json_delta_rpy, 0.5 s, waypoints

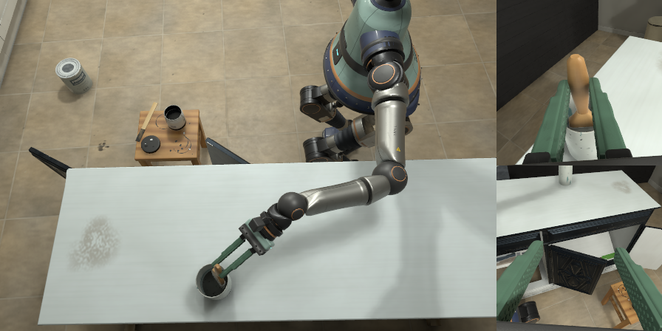R 301 -61 1187, 36 81 -46, 92 -40 2, 80. L 530 740 1007, 76 56 -33, 59 -80 1, 20. Camera 443 851 1892, 2 -39 -92, -100 2 -3

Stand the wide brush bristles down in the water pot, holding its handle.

{"left": {"position": {"x": -4.1, "y": -3.9, "z": -20.0}, "grip": 0.00}}
